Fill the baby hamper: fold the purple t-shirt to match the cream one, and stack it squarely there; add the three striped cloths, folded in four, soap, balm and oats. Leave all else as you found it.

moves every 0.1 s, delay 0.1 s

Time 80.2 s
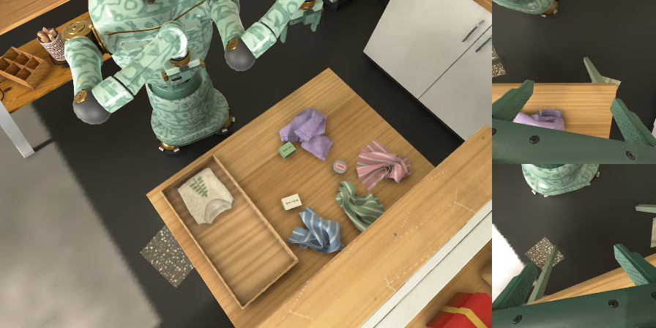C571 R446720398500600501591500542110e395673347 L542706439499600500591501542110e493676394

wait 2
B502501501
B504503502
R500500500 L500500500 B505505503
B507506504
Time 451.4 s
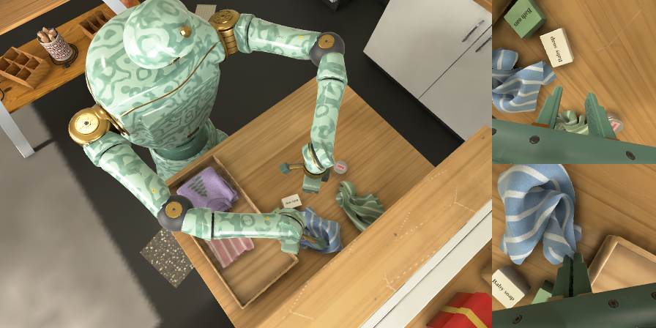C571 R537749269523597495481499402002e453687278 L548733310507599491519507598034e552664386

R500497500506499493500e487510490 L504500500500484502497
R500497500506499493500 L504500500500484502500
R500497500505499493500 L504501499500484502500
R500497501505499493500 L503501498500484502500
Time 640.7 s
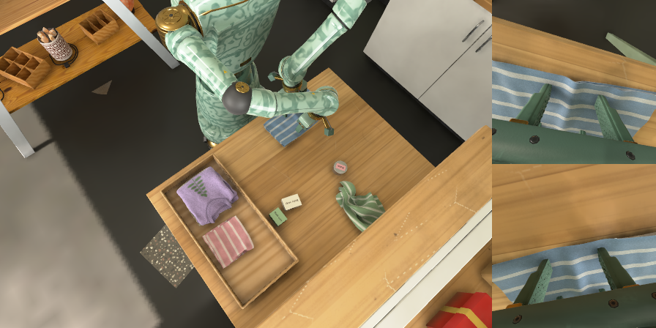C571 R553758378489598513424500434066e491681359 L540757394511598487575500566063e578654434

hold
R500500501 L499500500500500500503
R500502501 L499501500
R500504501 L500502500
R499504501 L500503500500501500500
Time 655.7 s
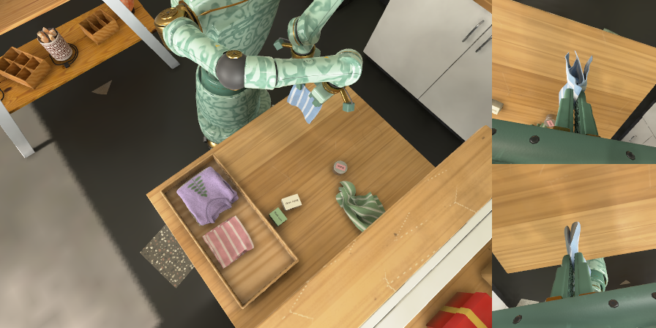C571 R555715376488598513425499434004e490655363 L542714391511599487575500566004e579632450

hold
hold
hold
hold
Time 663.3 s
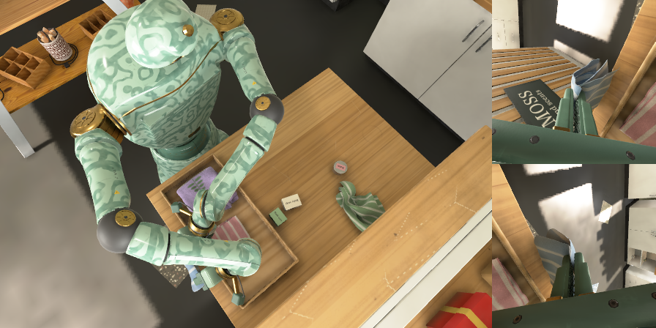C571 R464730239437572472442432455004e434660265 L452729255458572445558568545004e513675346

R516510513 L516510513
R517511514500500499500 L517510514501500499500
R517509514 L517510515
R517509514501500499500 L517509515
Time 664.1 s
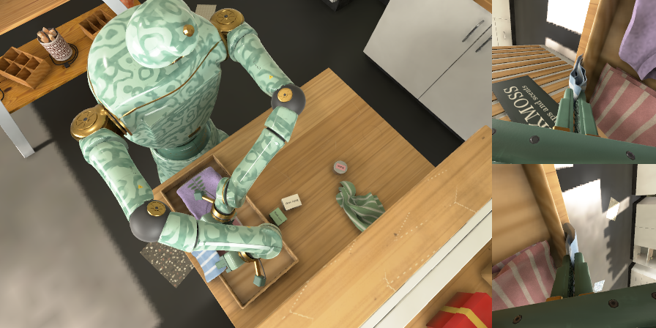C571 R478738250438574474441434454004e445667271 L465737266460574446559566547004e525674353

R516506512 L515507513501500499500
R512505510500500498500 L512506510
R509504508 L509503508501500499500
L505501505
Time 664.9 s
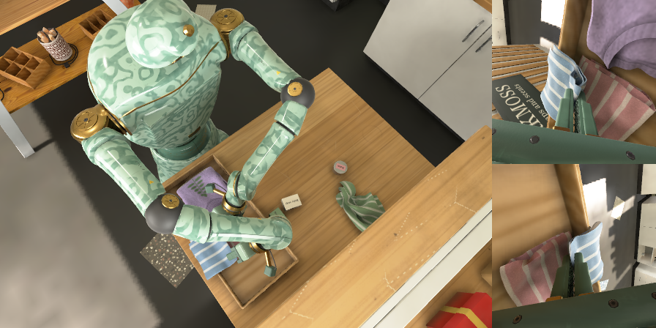C571 R485741255439575475439436454004e452671276 L472740271461576448560564548004e532674358

hold
hold
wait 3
R503500503499499500500 L503500503
R506502506 L507502506
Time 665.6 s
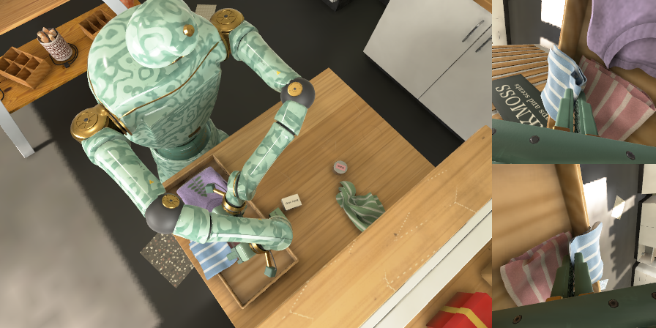C571 R485741255439576475439436453004e452671276 L472740271461576448560564547004e532674358

R509503509 L510503509
R511503510 L511503510
R511503510 L511503510
R511504509500499500500 L511504510
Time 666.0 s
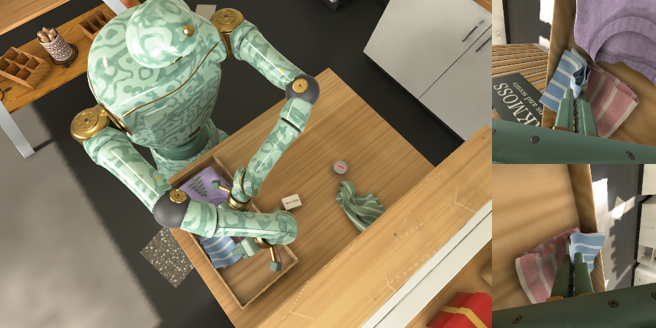C571 R489743259440575474440436453004e455673279 L477741275461576447560564547004e535674360

R510505508 L510505509
R508506508499500501500 L508506508499500501500
R507506507 L507506507
R507507506 L506507506499500501500
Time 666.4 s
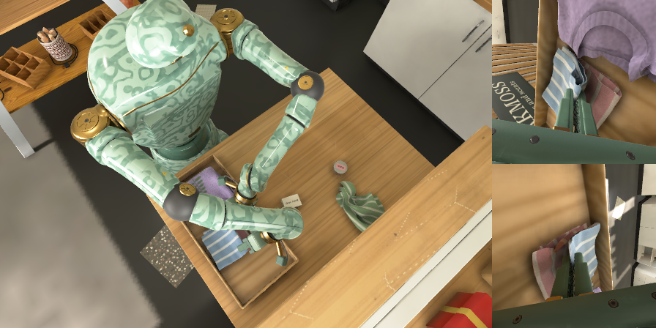C571 R493745262439575474440435453004e459676284 L481744278461575447560565547004e539676364

R506507505499499501500 L506507505
R505507504 L505508505499500501500
R504506503499500501500 L504507504
R503505502 L503505503499500501500
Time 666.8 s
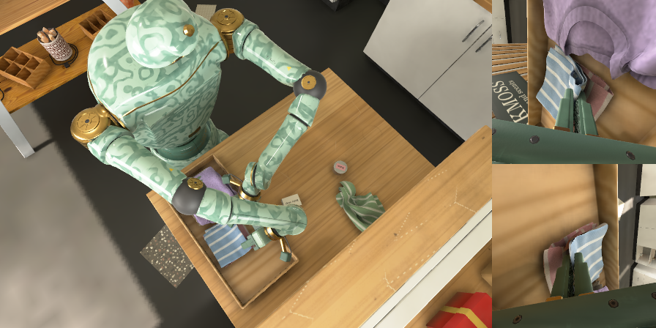C571 R496748264438574473442434453004e463680288 L484747280460574446559566546004e542678367

R502503502499500500500 L501502502
hold
hold
hold
hold
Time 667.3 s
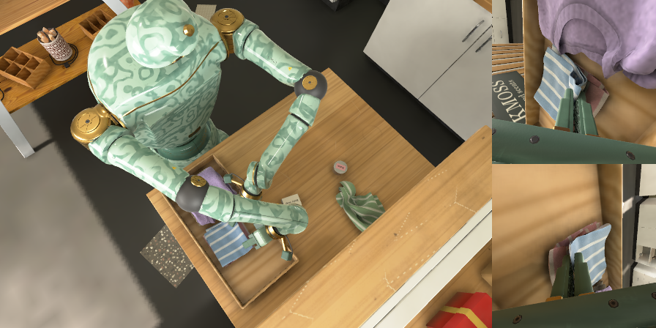C571 R497750265438573472442433454004e464682290 L484748281459573445559567546004e543679368

R500498500500500500510 L499499500500500500510
L500498500
R500498500 L500497501
R500497501500500501508 L500497501500500501508
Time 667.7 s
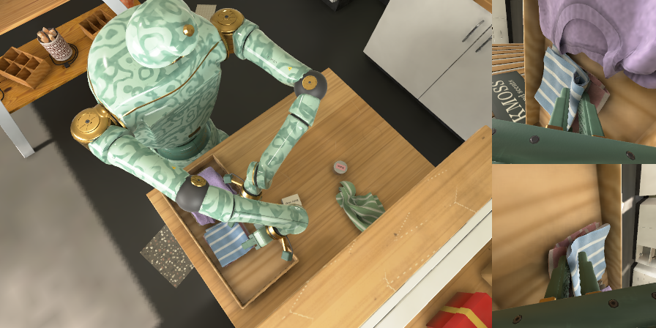C571 R497749264438573472442433454014e464682290 L484748281459573445559567546014e542679368

R501496501 L500497501
R501496501500501500500 L501497501
R502495502 L502495502
R502495503 L502495503
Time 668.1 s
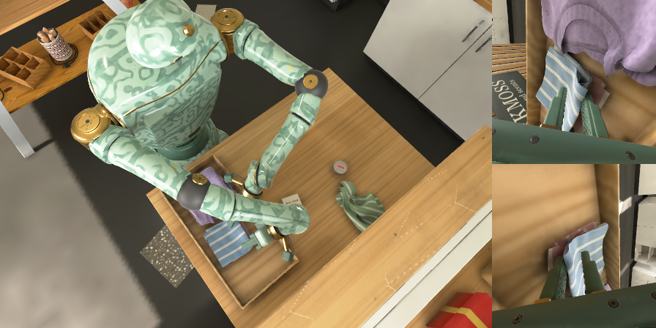C571 R497748265437573473442433454022e465682292 L485747281459573446558567546022e543679368

R504494504 L504494504
R506493505 L506493505
R507492506 L507491506
R507491507e504503508 L507490507
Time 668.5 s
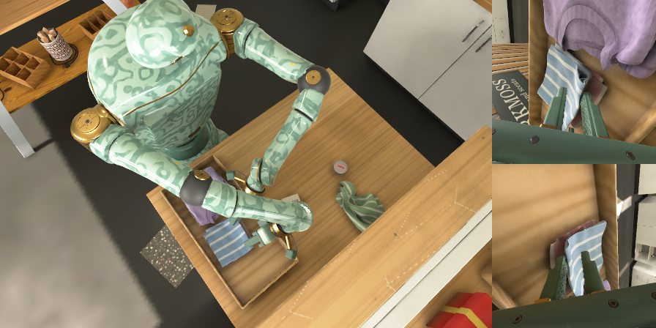C571 R500745266437573473442433454022e466682294 L487744283459573445558567546022e545678370

R508489507e503503509 L507490507
R508488507 L508489507
R509484508501500499500 L509484507502500498500
R510480509502500497500 L510479508503500497500
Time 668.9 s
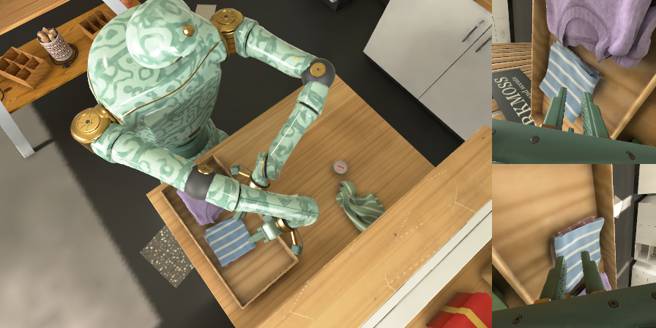C571 R503741269437573473441433454022e468683298 L490740286459573446558567546022e547675374

R510476509502500496500 L510475509503500496500
R511473509503499496500 L510474509503500496500
R510475508503500496500 L510476508503500496500e501478509
R507481506503500497500 L507480507503500497500e499481506
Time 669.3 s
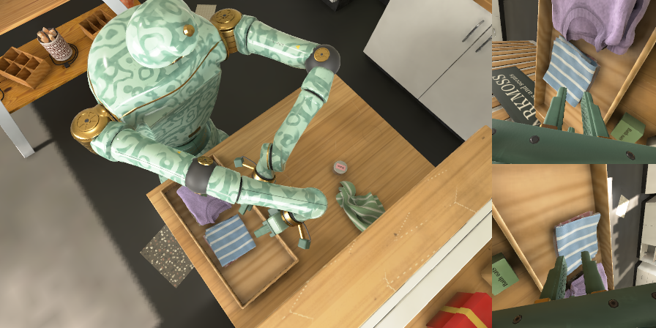C571 R509729273442578477438439451022e470676302 L496728290464578449562561549022e549664379

R503489504 L504489503
L501496501
hold
hold
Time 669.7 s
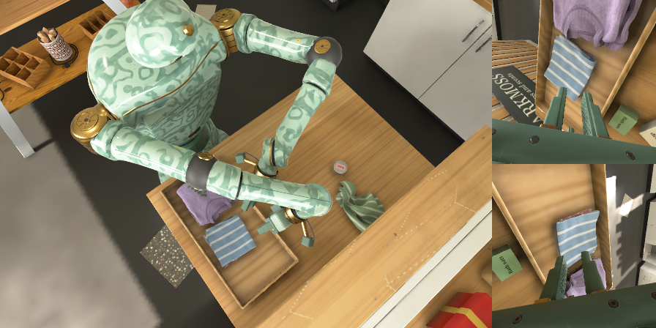C571 R510727274443579478437441450022e470675303 L497726290465580451563559550022e549662380

hold
hold
hold
R499499500
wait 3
R497497499503499496500 L505498505503495500500
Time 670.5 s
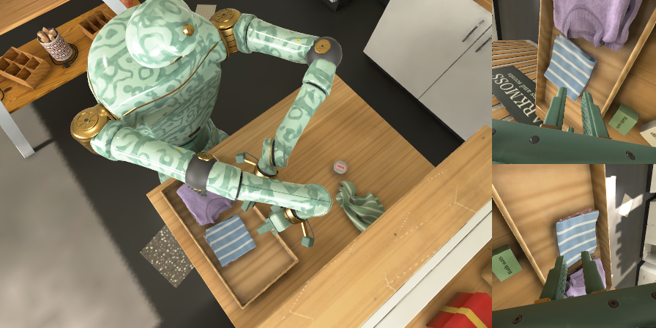C571 R509727274443579478437441450022e470675303 L497726290465580451563559550022e549662380

R495494497506497493500 L511496509507490501500
R493488496507496491500 L514493512509488502500
R492487496508496491500 L516493516509487502500
R491485494508496491500 L519492518508487501500
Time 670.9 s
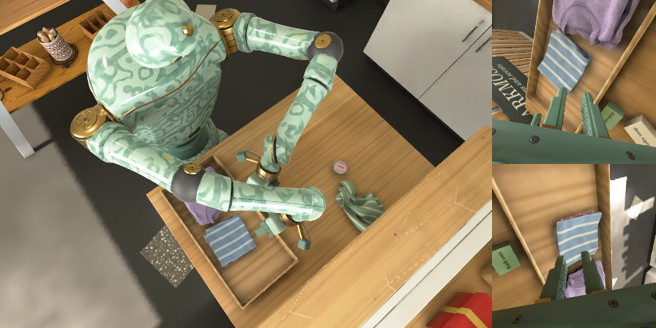C571 R508725273450585481435449444022e463667291 L501724294469583454556555562022e549658382

R490484493507496492500 L521492519508487501500
R489484494507496492500 L522491520509488502500
R489484494508496492500 L522491520509488502500
R489484494508496492500 L522492519508487502500
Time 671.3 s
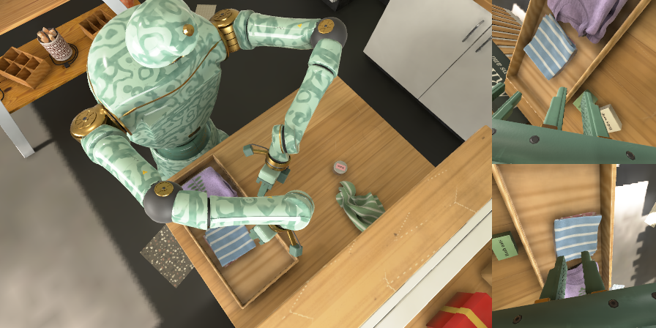C571 R503717270464593489433466434022e449659276 L511720303476588460539547579022e551652391

R490485495507496492500 L521494519508487502500
R492487496507496492500 L519495518509488501500e499489511
R494489498507496492500 L517497516509488501500e498490507
R495491498506494491500e479504485 L515499513507487502500e500493507
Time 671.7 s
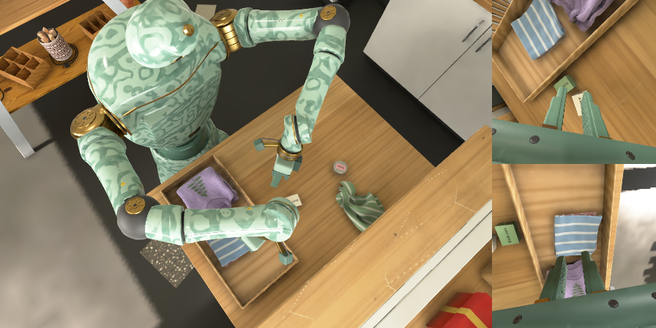C571 R500712268475597496434480428022e441658271 L519718310480592466524539589022e552649396

R496492499504493490500 L515499511505486501500
R496494500502492490500 L514500510504485501500
R496493500502492490500 L514500509504485501500
R495493500503492490500 L515500508504486501500
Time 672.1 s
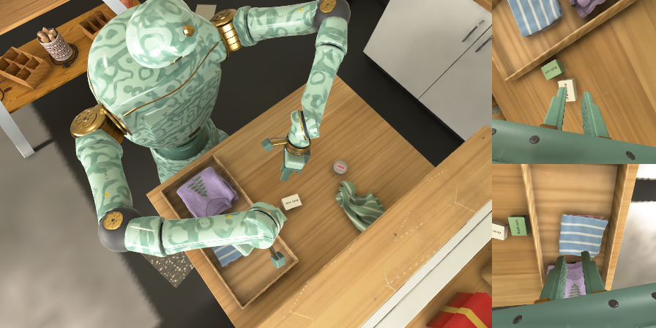C571 R498709267489599501440494420022e432659265 L526718314485594470504531595022e552647399

R495493501503492490500 L515500507504486501500
R496494502502492490500 L515500506504486501500
R496494503502492490500 L515500506504485501500
R495494503502492491500 L514500505504485501500
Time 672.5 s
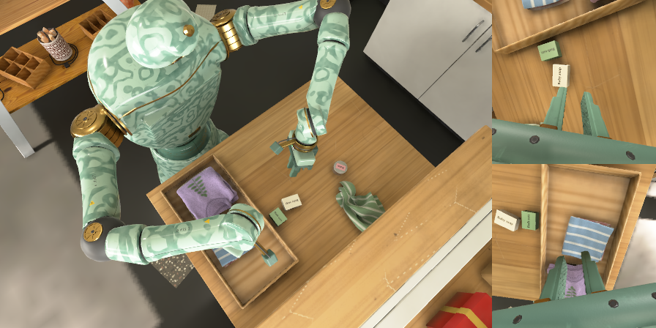C571 R496706267505600504451506413022e421662259 L533718318489596473480524595022e552646402

R495494503503492491500 L514501505504486501500
R495494503503492490500 L515501505504486502500
R495494504502492489500 L515500504504486502500
R495495504502492490500 L514500504504485501500
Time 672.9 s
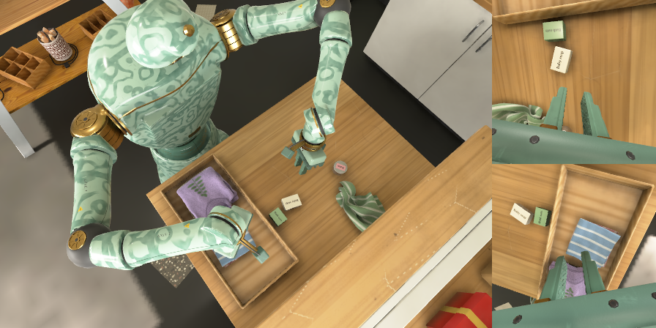C571 R495704268517598509462514409022e415664257 L539719319492597476462519590022e552646402

R495495505503492490500 L513501503504485501500
R495495505503492490500 L514501503504486501500
R495494505502492490500 L514501502504486501500
R496495506502492490500 L513500502504486501500
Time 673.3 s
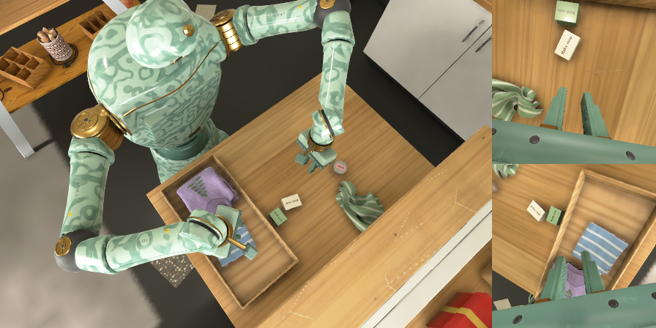C571 R493702270530594515476522406022e406669255 L545719321494598481443513581022e551646401

R496495506503492490500 L513501502504486501500
R496495506503491490500 L512501502504486501500
R496495506502491490500 L512501502504485501500e501505494
R496495507502492490500 L511500502504485501500
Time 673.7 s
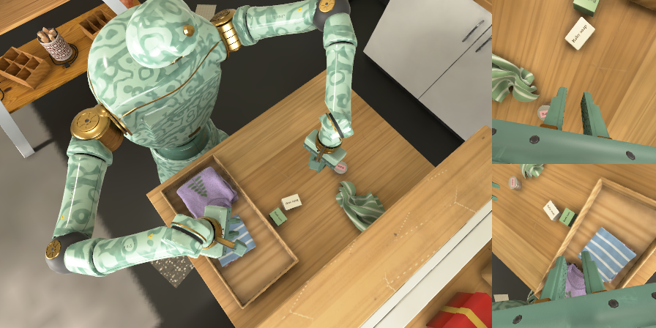C571 R491700273543587523494529404022e398674254 L551720321496599487425506566022e551646399

R497496508503492490500 L511501502504486501500
R497496507501494490500 L511501502503486501500
R496496507499496490500 L511502501502485500500
R496495507499496489500 L511502501501485500500
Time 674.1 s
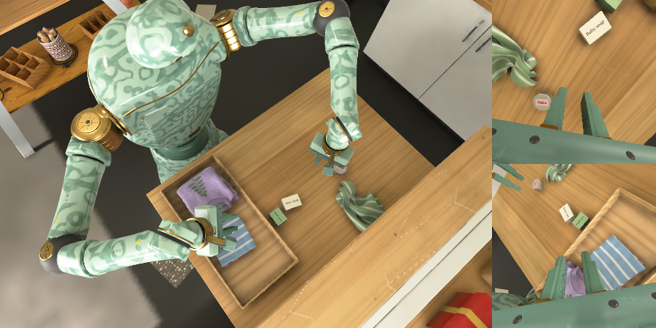C571 R490698275553580529508530405022e391678254 L556721322497600491412501548022e551647397

R496495507499496489500 L511503501501485500500e502505499
R495496508499496490500 L512504500501485500500e504510498
R495496509499497490500 L511504500501485500500e503508498
R495497509499497490500 L511505500502485500500e501506496
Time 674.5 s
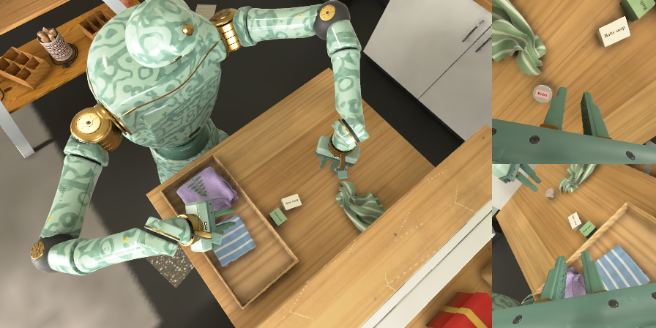C571 R488696278562572531516526405022e386681255 L560722322498600492404500529022e552650396

R494494509498496489500 L511503499501485499500
R494497510498496490500 L511507500501485499500
R495496509499496490500 L511505499501485500500
R495496510499496490500 L510505499501485500500
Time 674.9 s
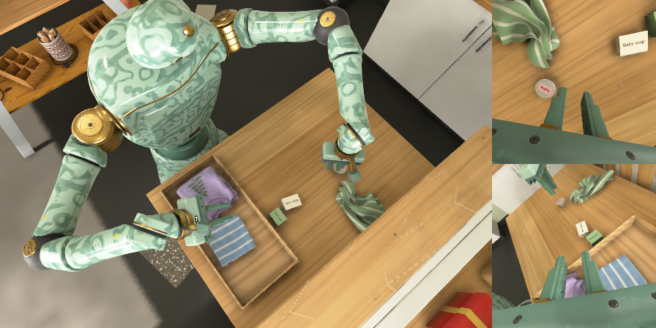C571 R486695282570563532525521405022e379684256 L565725321500600494400500507022e552652394

R494495509499496489500 L510505499501485500500
R494496509499497489500 L510506499502485500500
R495496508499497490500 L509505499502485500500e501510495
R495496508498496490500 L508504499501485500500e502510497
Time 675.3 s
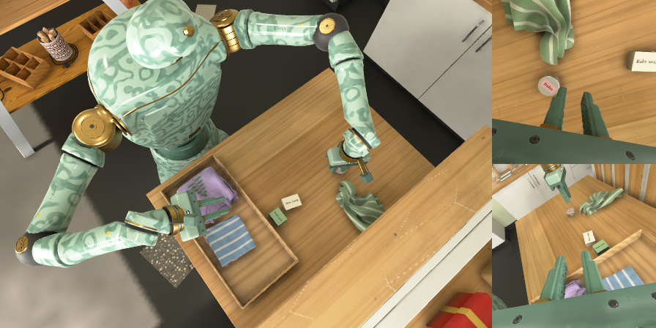C571 R484693285578552535532515407022e372686258 L570727321500600496401499484022e552654391

R496496508498496489500 L508505500501485500500e501509496
R496497507499496489500 L507504500501485500500e499504494
R496496506499496490500 L505502500501485500500e499503494
R497497505499497490500 L504503500501485500500
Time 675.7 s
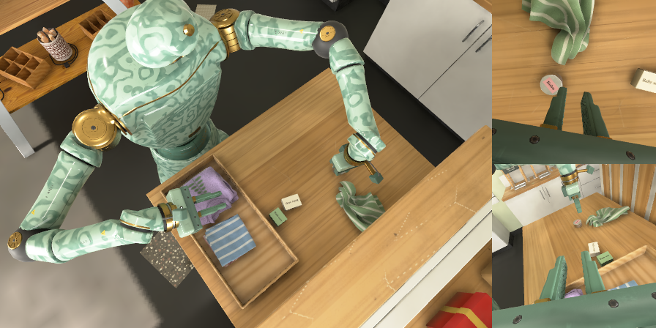C571 R482692288583541538539507408022e366687261 L573729320500600498407499462022e552658389

R498497504499497490500 L504502499501486499500
R498498503499498494500 L502501500501491499500
L501500501500497500500
hold
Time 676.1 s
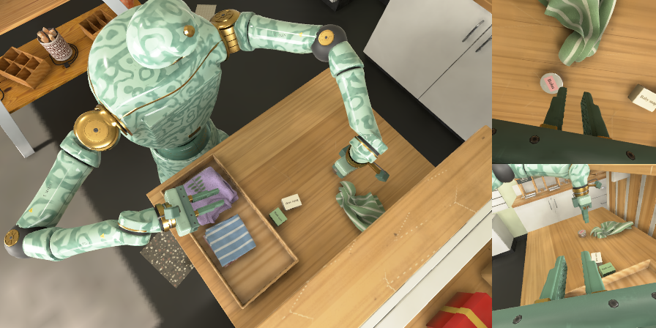C571 R481691290586531541543500410022e363688262 L575730320501600500416501446022e552659387

L500499501
hold
L499499500
B500502499
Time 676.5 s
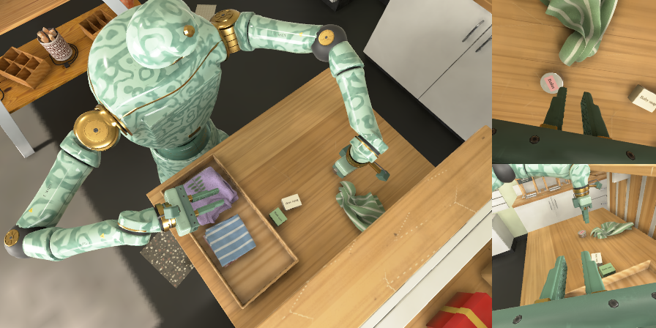C571 R481691290586531541543500410022e363688262 L575730320500600500416500445022e552659388

B500510496
B501521492
B501532487
B501542483
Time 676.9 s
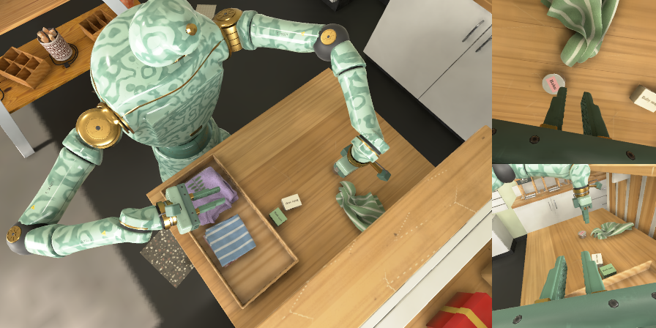C571 R483691292586531540542500409022e365688266 L577730321501600500415500447022e555659389

B502551480
B502558477
B502563474
B503566473
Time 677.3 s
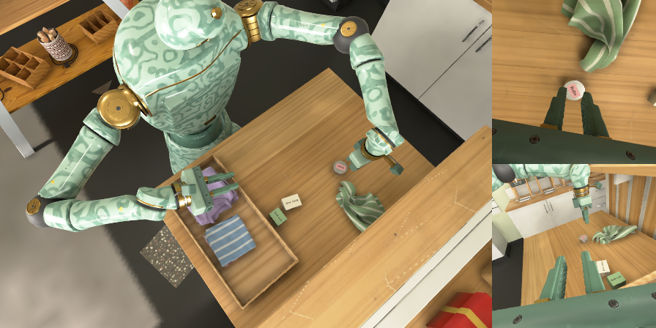C571 R492691303588531535537500407022e372688284 L588730326500600500412500452022e570659395

B503567473
B503566474
B502563476
B502558477
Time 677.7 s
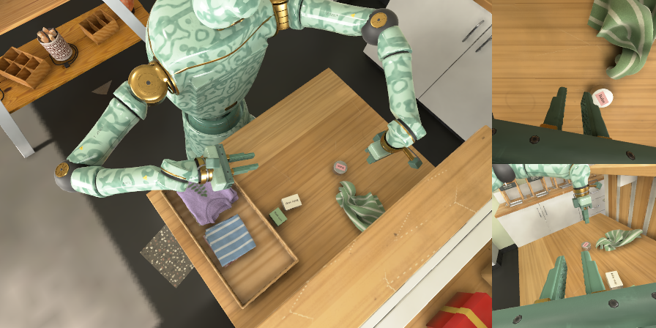C571 R506691316591531528529500404022e385688307 L603731332500600500409500459022e590659402

B502550480
B501542483
B501532487
B501521492
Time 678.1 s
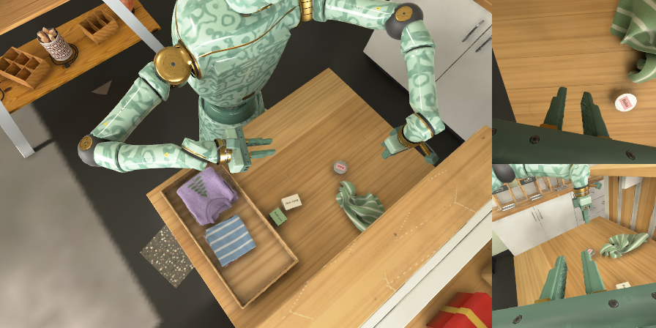C571 R518691327593531522523500403022e397688326 L616731336500600500406500465022e609659407

hold
hold
hold
hold
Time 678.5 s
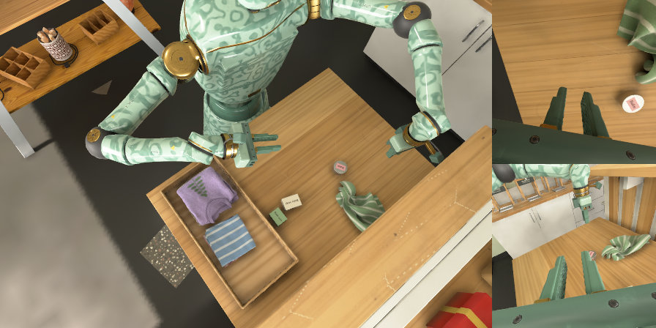C571 R520691328593531521522500402022e398688328 L618730337500600500406500466022e611659408

hold
L498502498497497505504
L496505495494494509506
L496508492492492511500
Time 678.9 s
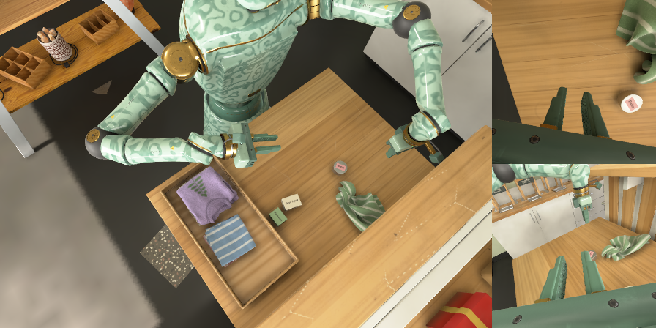C571 R519691328593531521522500402022e398688328 L617731336498600498407497464026e611660408

L496509491492492511500
L496510490492492511500
L496511490492492511504
L495512489492492511500
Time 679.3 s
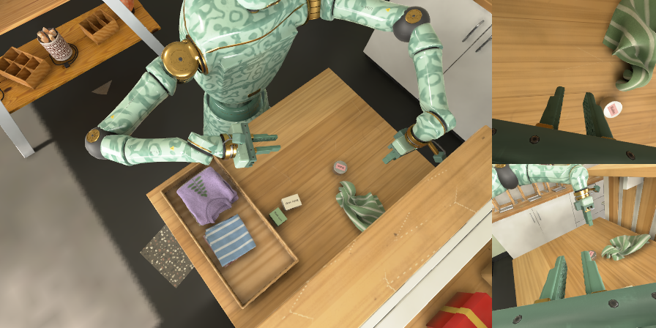C571 R519691328593531521522500402022e398688328 L616735332482597486414478455028e615666411

L495513488492492511500
L495513488492493511500
L496512488492493511504
L496511489492492511500
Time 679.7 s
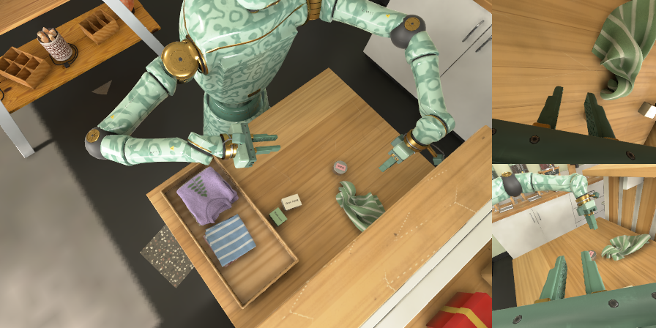C571 R519691328593531521522500402022e398688328 L614740327469591473424459449032e617675412

L496511489492492511500
L496509490492492511500
L497508491492492511504
L497506492492492511500
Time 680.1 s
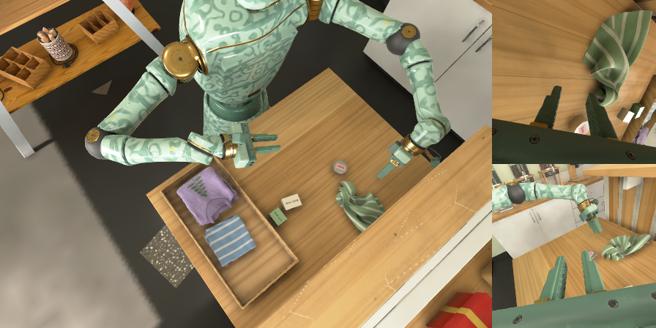C571 R520691328593531521522500402022e398688328 L612745322459581459439442447036e618684414

L498504494493493510500
L499501497496496506500
L499500499498498502500
L499499500
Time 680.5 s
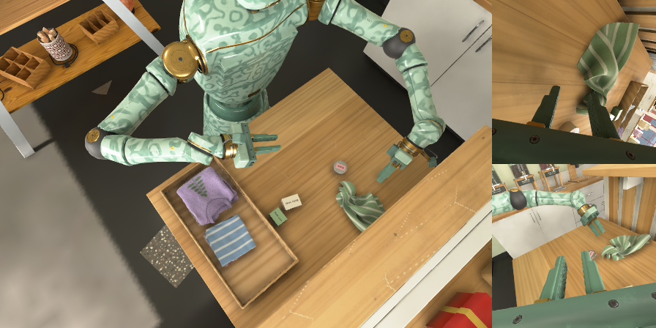C571 R520691328593531521522500402022e398688328 L612747320453571448453430447040e618690416

hold
L500499501
hold
L499499500499503498500
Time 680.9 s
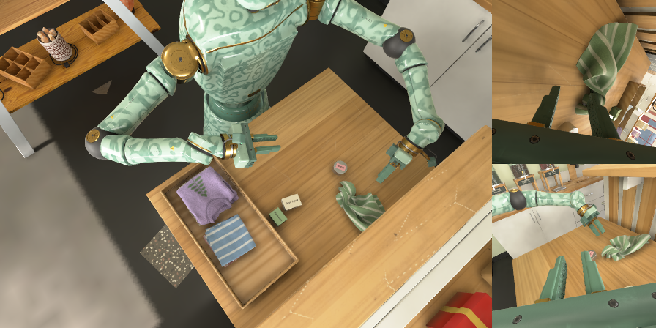C571 R520691328593531521522500403022e398688328 L612747320453571447453429447040e619690417

L499499499497507495500
L499499497495509492500
L498499496494510492500
L498498496494511492497
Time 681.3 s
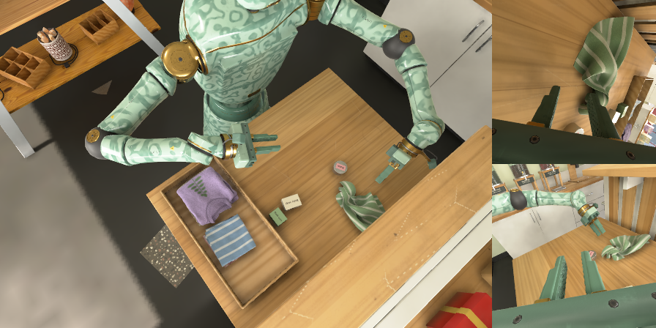C571 R520691328593531521522500403022e398688328 L611747319454572448442431456040e618690416

L498499496494511492497
L498498495494510491500
L497498494494510491500
L497498494494510492500
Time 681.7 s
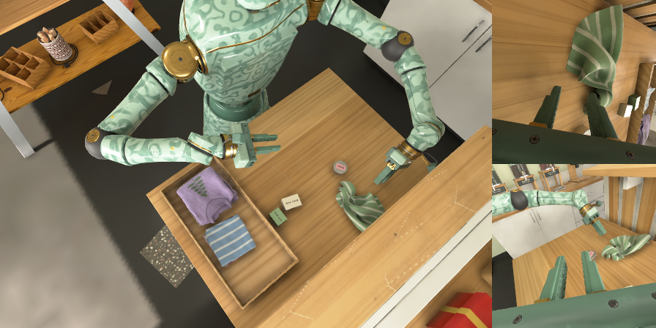C571 R520691328593531521522500402022e398688328 L610747317455573449428436472037e617690414

L497499494495510492500
L497499494495510492500
L497498493494510492500
L497498493494510492500
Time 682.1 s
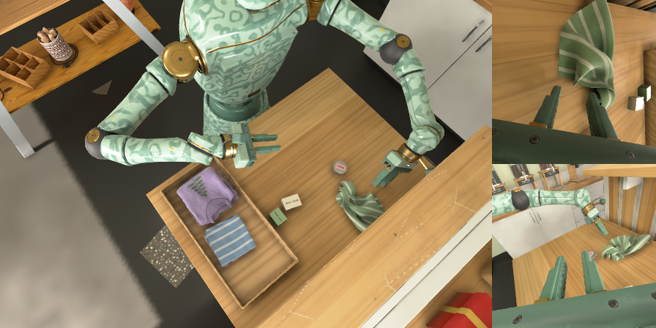C571 R520691328593531521522500402022e398688328 L609746314456574450418443489037e615690411

L497498494494510492500
L497498494494510491497
L497499494494510491500
L496499493495510492500
